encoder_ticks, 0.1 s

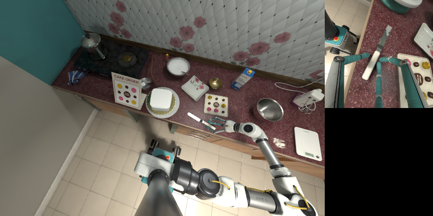R joints 72 90 -85 110 -61 54 -160, 450 -276 28, 17 58 -80, 97 -26 2, 26, tips 0 -40 199, 7 4 200, -7 5 199. Torso joints 279. Base. Camera 113 7 958, 34 12 -93, 32 -95 -1
2873,3069,1077,3302,1352,2659,222,26,0,-40,199,7,4,200,-7,5,199,279,0,0,2048

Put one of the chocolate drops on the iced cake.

2908,3061,1124,3292,1349,2707,294,26,0,-40,199,8,5,200,-7,5,199,280,0,0,2048
